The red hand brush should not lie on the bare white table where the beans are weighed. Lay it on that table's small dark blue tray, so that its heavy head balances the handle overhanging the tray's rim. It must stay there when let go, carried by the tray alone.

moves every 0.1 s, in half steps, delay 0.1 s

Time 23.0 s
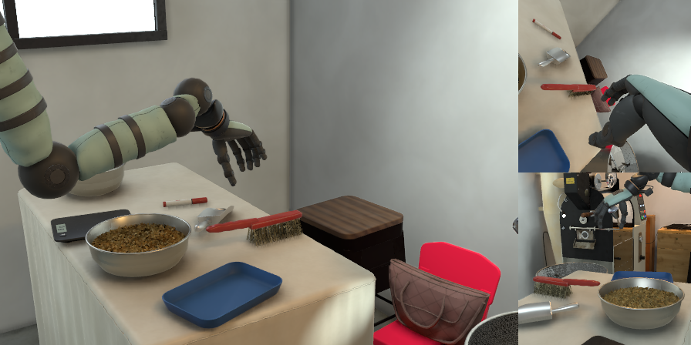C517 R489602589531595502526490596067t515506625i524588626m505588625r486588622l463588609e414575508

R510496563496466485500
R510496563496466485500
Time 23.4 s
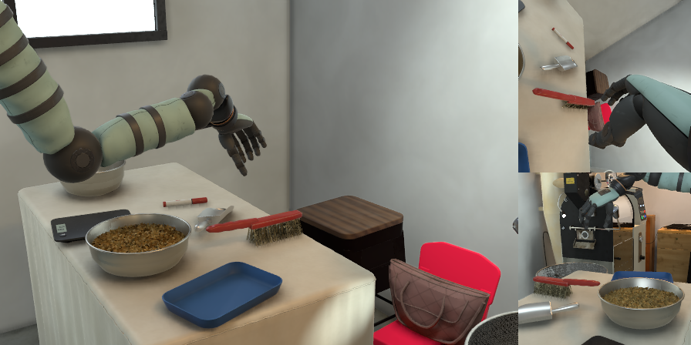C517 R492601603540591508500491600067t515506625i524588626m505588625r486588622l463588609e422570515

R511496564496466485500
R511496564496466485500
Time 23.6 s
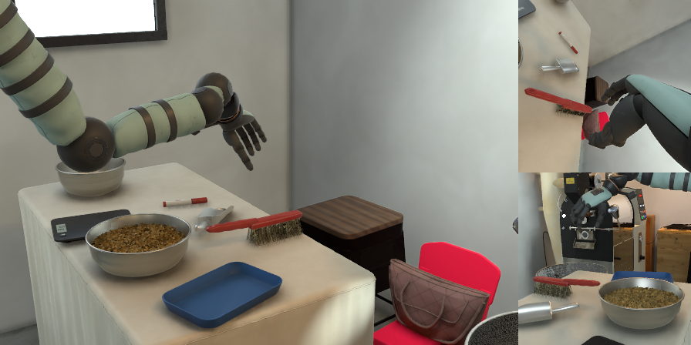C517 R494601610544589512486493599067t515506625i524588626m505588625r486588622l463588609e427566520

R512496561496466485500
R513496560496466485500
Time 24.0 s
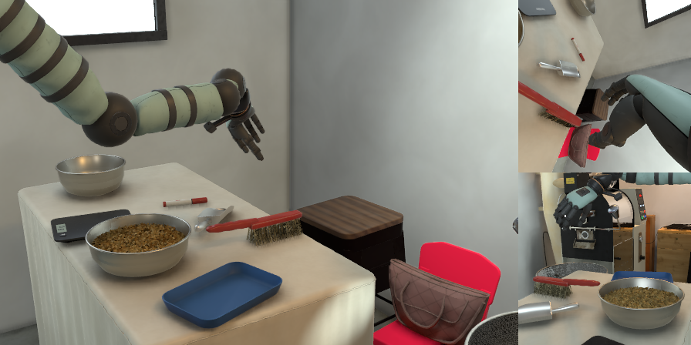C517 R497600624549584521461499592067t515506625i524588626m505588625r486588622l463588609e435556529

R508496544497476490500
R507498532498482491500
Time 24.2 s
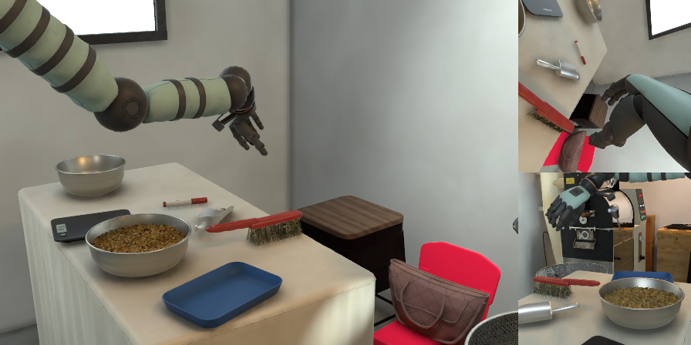C517 R498599629550583525452502588067t515506625i524588626m505588625r486588622l463588609e439551534

R503500518499488496500
hold
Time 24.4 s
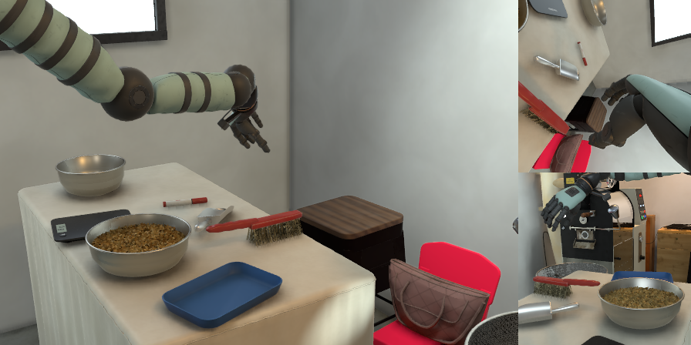C517 R499599632551582528448503585067t515506625i524588626m505588625r486588622l463588609e441548536

R500500500
hold
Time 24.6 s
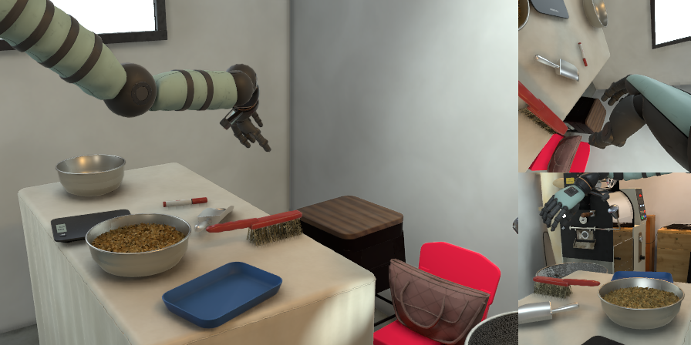C517 R499599632550582528448504585067t515506625i524588626m505588625r486588622l463588609e441548536

hold
R500504500
R500514500e500512500
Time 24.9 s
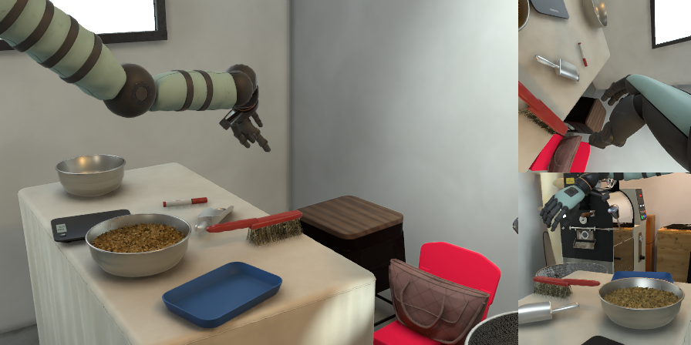C517 R499599632550582528448503585067t515506625i524588626m505588625r486588622l463588609e441548536

R500526500e500528500
R500538500e500538500
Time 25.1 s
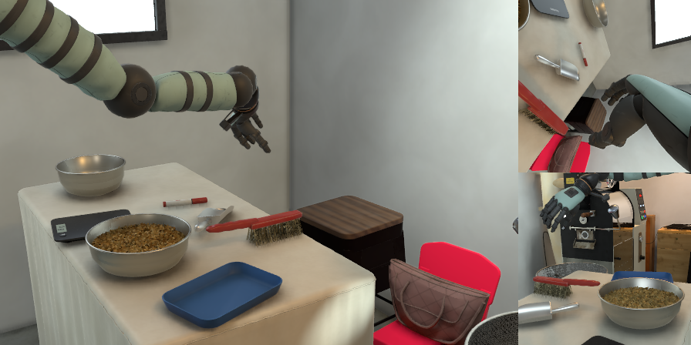C517 R499601632550582528448503585067t515506625i524588626m505588625r486588622l463588609e441550536

R500546500e500540500
R500546500e500540500
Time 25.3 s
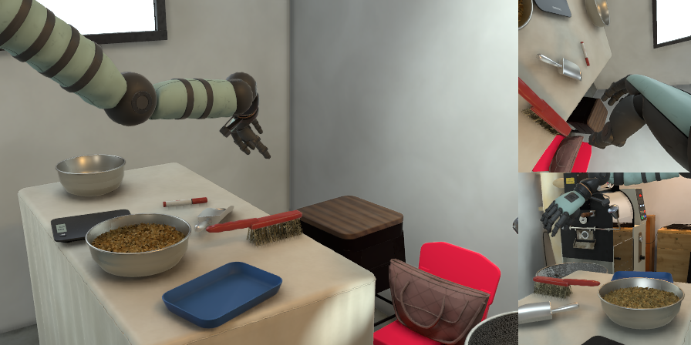C517 R499606632550582528448503585067t515506625i524588626m505588625r486588622l463588609e441555536

R500546500e500540500
R500542500e500540500
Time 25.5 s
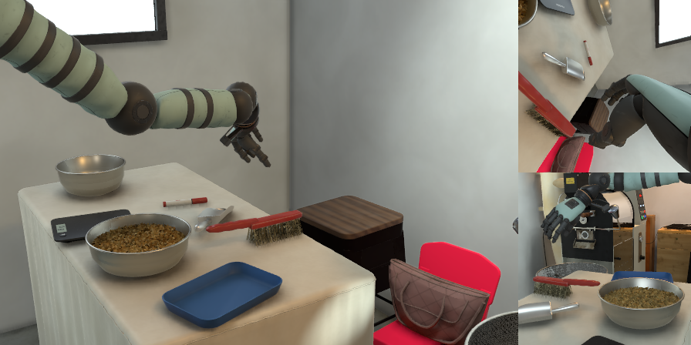C517 R499613632550582528448503585067t515506625i524588626m505588625r486588622l463588609e441559536

R500536500e500540500
R500536500e500540500
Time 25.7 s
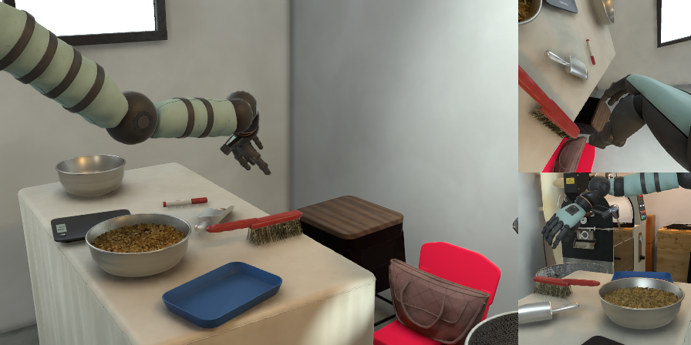C517 R499616632550582528448503585067t515506625i524588626m505588625r486588622l463588609e441564536

R500540500e500540500
R500540500e500540500
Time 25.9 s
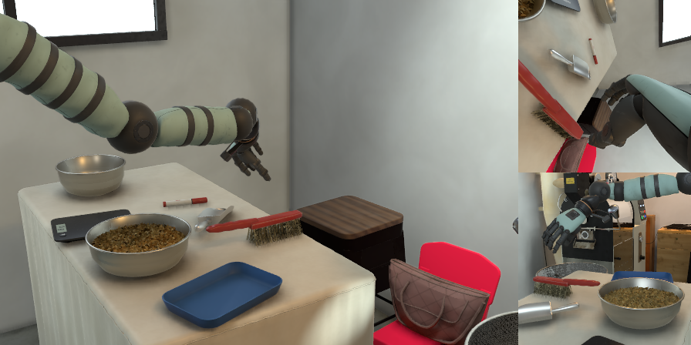C517 R499620632550582528448503585067t515506625i524588626m505588625r486588622l463588609e441568536

R500538500e500540500
R501538502e500540500
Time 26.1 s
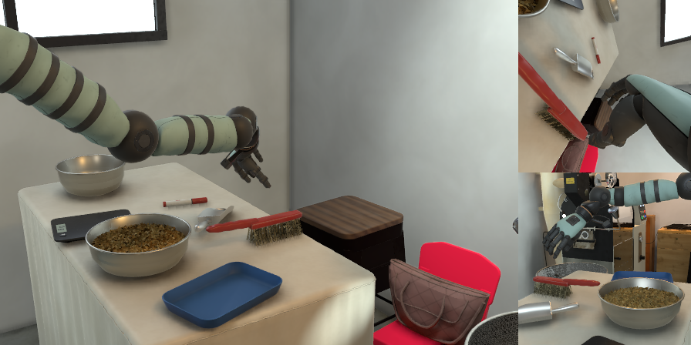C517 R499625632550582528448503585067t515506625i524588626m505588625r486588622l463588609e441573536

R500540500e500542500
R500540500e500542500
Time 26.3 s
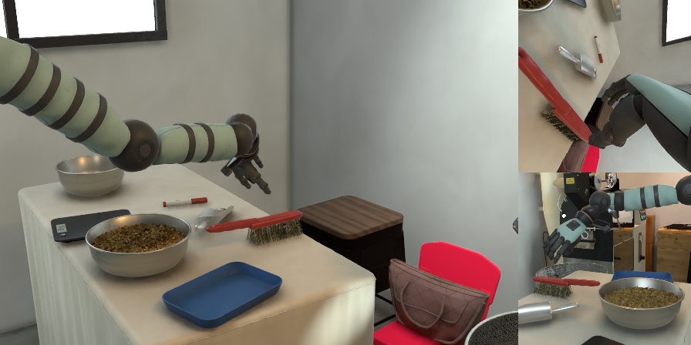C517 R499629632550582528448503585067t515506625i524588626m505588625r486588622l463588609e441577536

R500538500e500542500
R500530500e500542500
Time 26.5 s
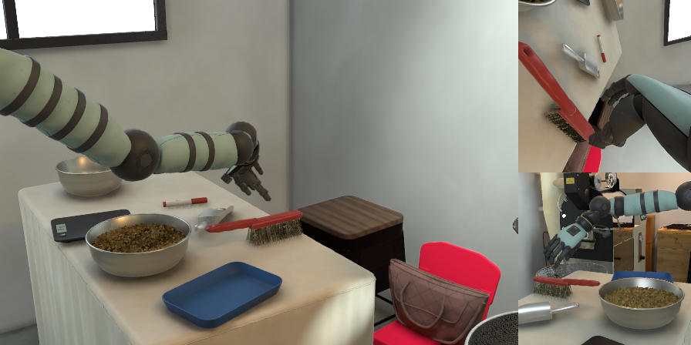C517 R499633632550582528448503585067t515506625i524588626m505588625r486588622l463588609e441582536

R500516500e500526500
hold
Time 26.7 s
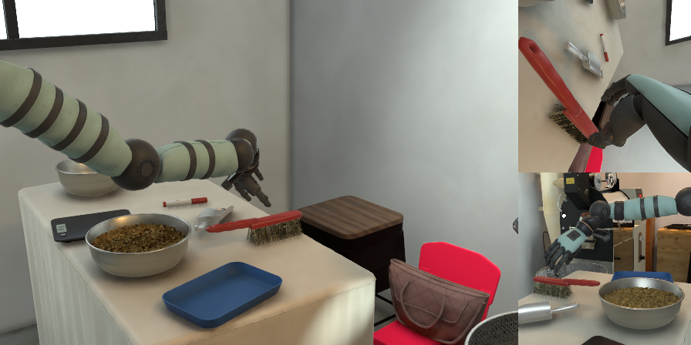C517 R499636632550582528448503585067t515506625i524588626m505588625r486588622l463588609e441585536

hold
R500502500
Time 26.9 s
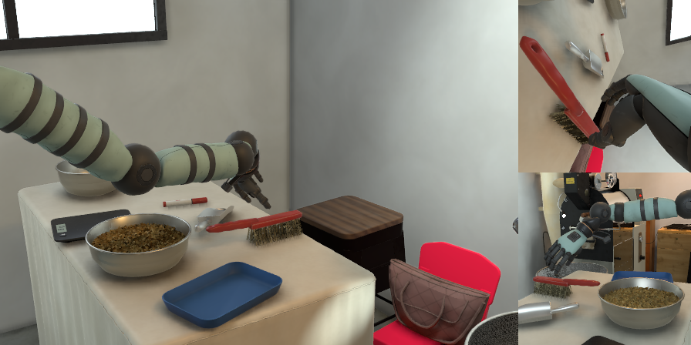C517 R499636632551582528448503585067t515506625i524588626m505588625r486588622l463588609e441585536

hold
hold
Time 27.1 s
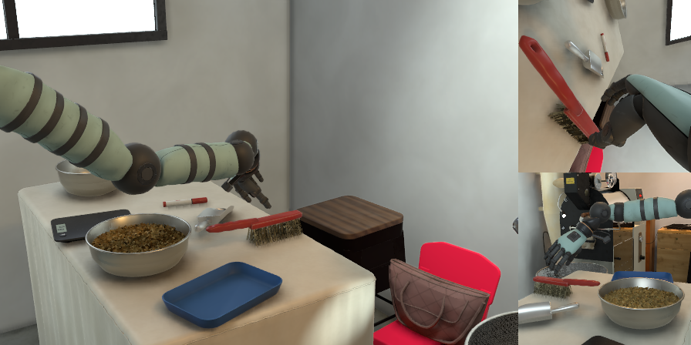C517 R499636632550582528448503585067t515506625i524588626m505588625r486588622l463588609e441585536

R500524497i500499500m500497500r500497500l501496500
R500546497t500502500i500497500m500495500r500495500l501494500
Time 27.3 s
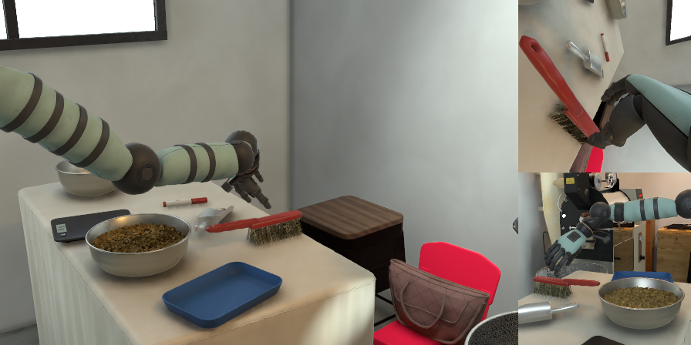C517 R499637632551582528448503585067t515506625i524588626m505588625r486588622l463588609e441585536

R499556496m500495500
R502552499500500500500i500497500m500496500r500496500
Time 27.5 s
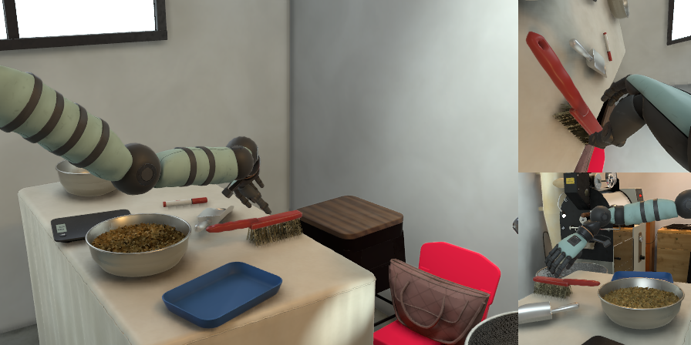C517 R499643631550582528448503585064t515507625i524586626m505585625r486585622l464583609e441585536

R500542500t500502500i500497500
R500528500i500496500
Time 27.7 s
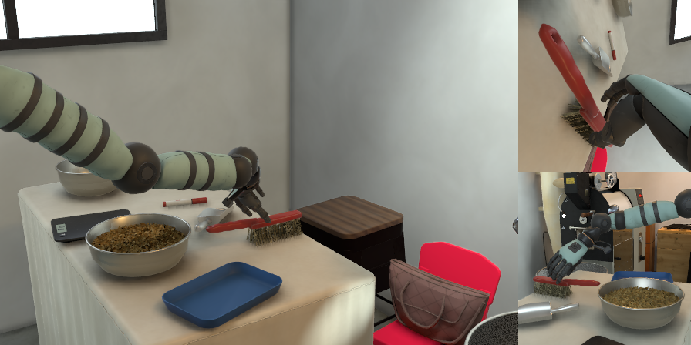C517 R499648631550582527448503585061t515508625i524584626m505582625r486583622l465582609e442584537

R499516498t500502500
Rt500503500
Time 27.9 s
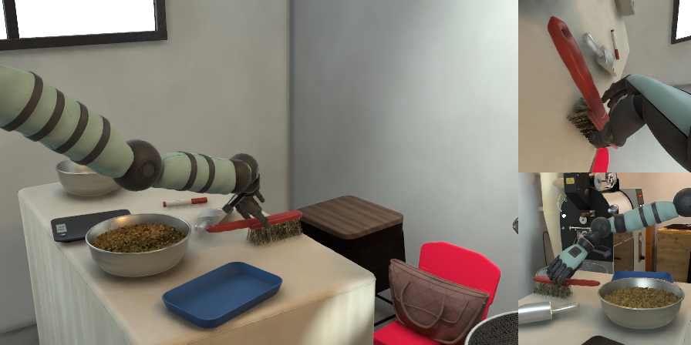C517 R499651631550582528448503585058t515509625i524582626m505582625r486582622l465582609e442583537

hold
Rt500499500
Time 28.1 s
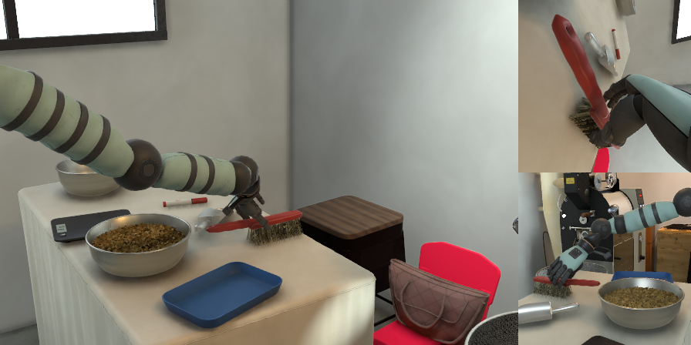C517 R499651631550582528448503585056t515511625i524581626m505582625r486582622l465582609e442584537

R500500500t500505499i500496499m500497499r500496500l501496500
Rt500502500i500497500m500497500r500497500
Rt500505500i499494500m500494500r501494500l501494500
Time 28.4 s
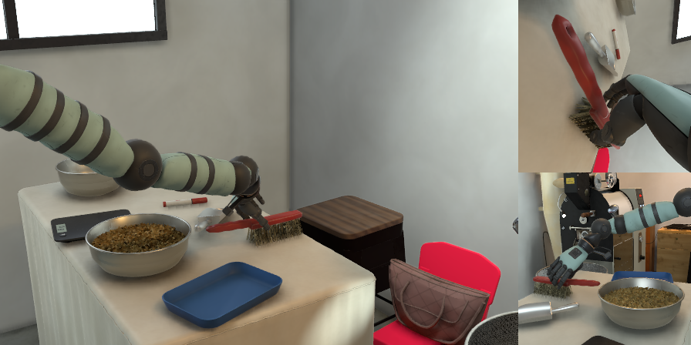C517 R499651631550582528448503585052t515513625i523579625m505580625r486580622l465580609e442583537

Rt500507500i499493500m500492500r501493500l502493500
Rt500510500i499490500m500490500r501490500l502491500
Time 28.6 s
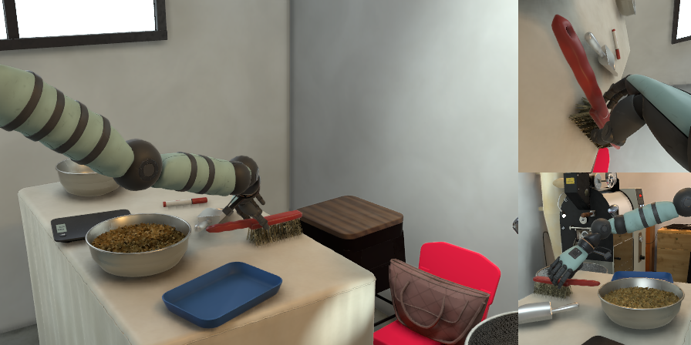C517 R499651631550582527448503585047t515514625i523576626m505577625r487577622l466576609e442583537

Rt500511500i499494500m500489500r501489500
Rt500510500i500501500m500495500r500495500l501495500
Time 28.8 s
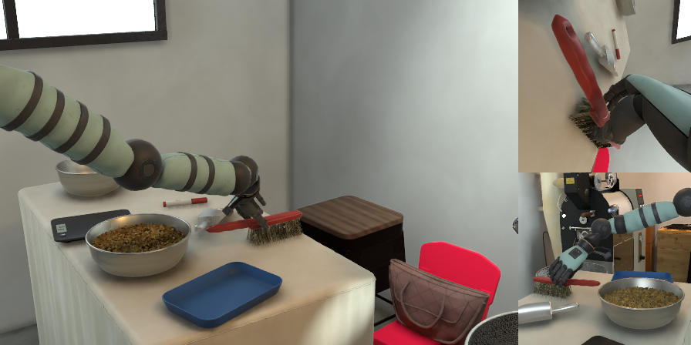C517 R499651631550582528448503585035t515521625i523571626m505571625r487571622l467571609e442583537

Rt500503499i500497499m500499500r500495500l501495500
Rt501517495i499488497m500496498
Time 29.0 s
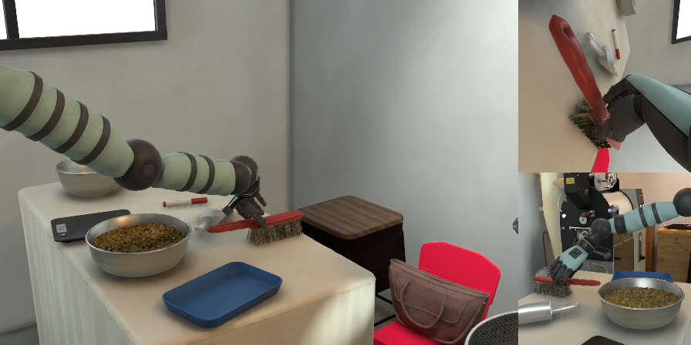C517 R499651631550582528448503585033t515522625i523572626m505570626r487567622l468568609e442584537

Rt503529489i498480494m500491496
Rt504536485i498478493m500489495
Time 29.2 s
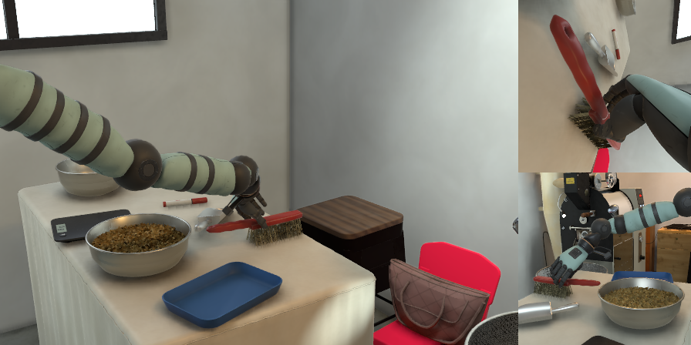C517 R499651631550582528448503585031t515523624i522570625m505570625r488565622l468565609e442583537

Rt504535486m500489496r501493498
Rt504535487i498477493m500487496l500499500
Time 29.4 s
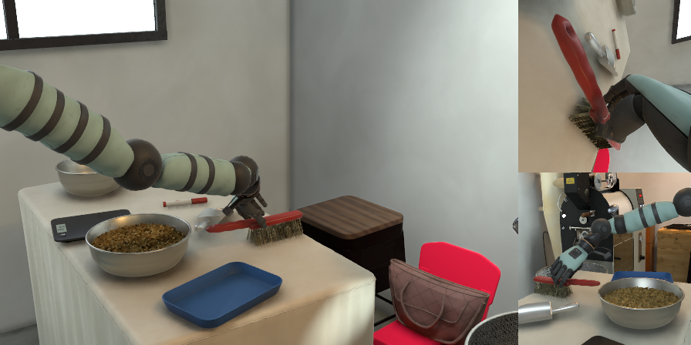C517 R499651631550582527448503585030t515525624i523570625m505570625r488566622l468565609e442583537

hold
Rt504535486l500499500
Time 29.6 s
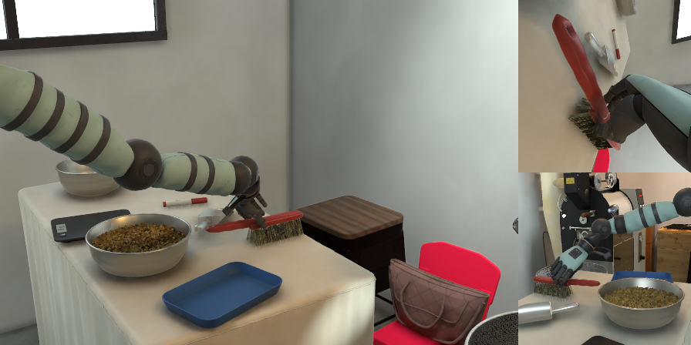C517 R499651631550582527448503585030t515524624i522569625m505569625r488565622l468564609e442583537

hold
R500492500t504533488i498480494m500489496e500492500
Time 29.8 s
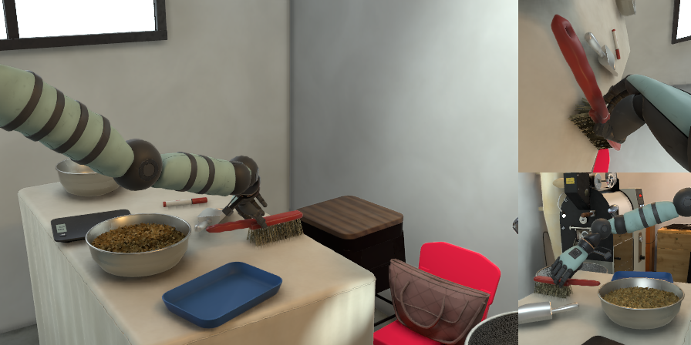C517 R499651631550582527448503585030t515524624i522569625m505569625r488565622l468564609e442583537

R500478500t504532488e500480500
R501464502t504531489i498481494e500466500
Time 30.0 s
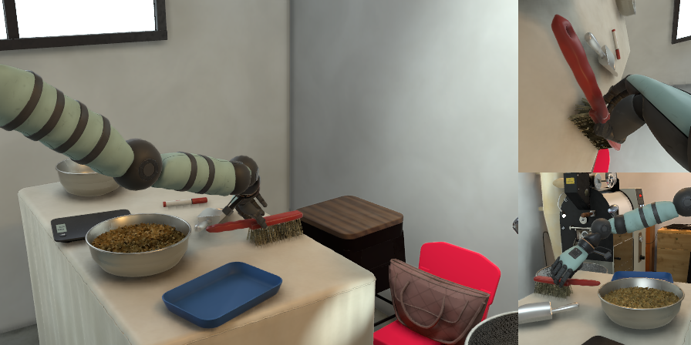C517 R499650631550582527448503585030t515524624i522569626m505569626r488561621l468564609e442581537

R501452502t504530490m500489496r500501500e499462498
R501444502t504529490r500502501e498462497
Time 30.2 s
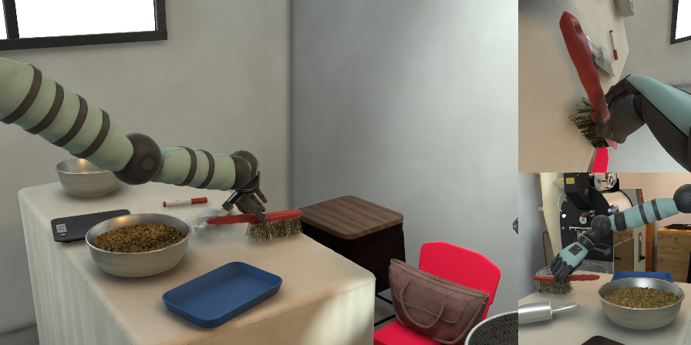C517 R499646631550582527448503585030t515524624i522569626m505570626r488558620l468564609e442577537

R500448500e498464497
R500456500e499462498
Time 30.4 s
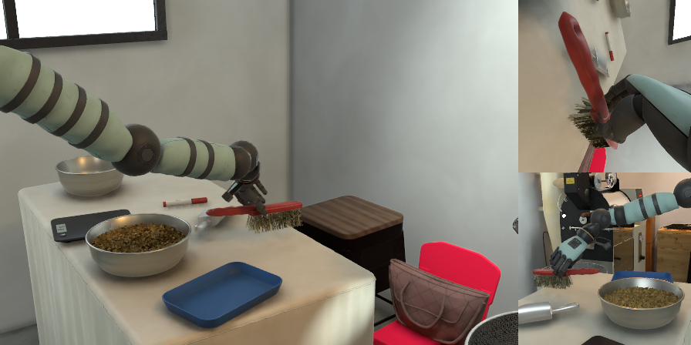C517 R499639631550582527448503585030t515524624i522569626m505570626r488560621l468564609e441573537

R500460500e500460500
R501460502i498482495e500460500
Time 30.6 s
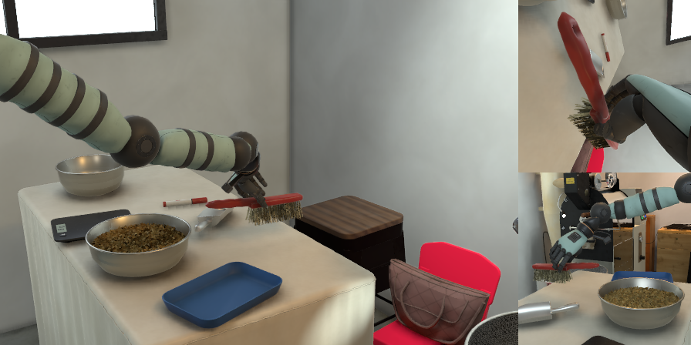C517 R499635631550582527448503585030t515524624i522569626m505570626r488561621l468564609e441568537

R501462502e500462500
R500462500t504528491e499464498
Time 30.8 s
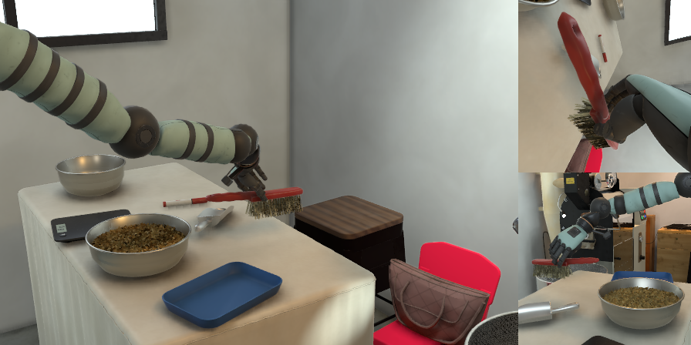C517 R499630631550582527448503585030t515524624i522569626m505570626r488561621l468564609e442564537

R500460500e499464498
R500460500e499462498
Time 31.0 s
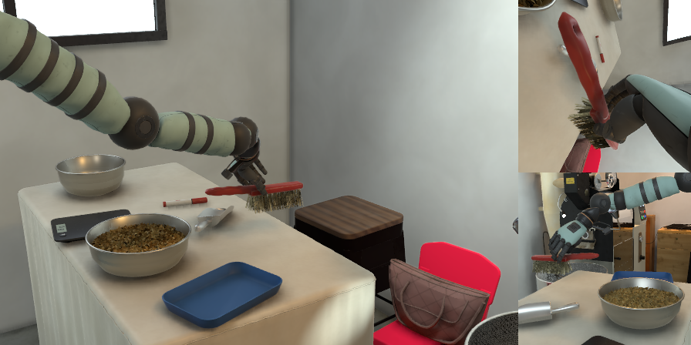C517 R499626631550582527448503585030t515524624i522569626m505570626r488561621l468564609e442560537

R500464500e500460500
R500474500e500458503
